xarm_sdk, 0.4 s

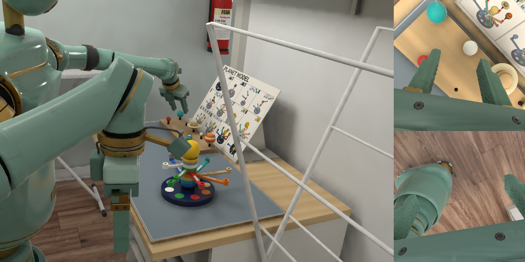R 338 -367 245, 0 0 -100, 0 -100 0, 110. L 539 622 104, 33 36 -87, 75 -66 1, 48. Base. Camera 353 -890 601, 16 92 -36, 99 -15 7
right.set_servo_cartesian([337.7, -366.6, 245.0, -179.9, -0.2, 0.0])
right.set_gripper_position(850)
left.set_servo_cartesian([538.9, 622.1, 103.8, 179.5, -29.0, 48.9])
left.set_gripper_position(374)
base.move(0.0, 0.0, 0.0)

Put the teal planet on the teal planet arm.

right.set_servo_cartesian([337.7, -366.6, 244.9, -180.0, -0.1, 0.0])
left.set_servo_cartesian([552.9, 701.3, 97.0, 179.3, -29.6, 49.0])
left.set_gripper_position(397)
base.move(0.0, -0.1, 0.0)
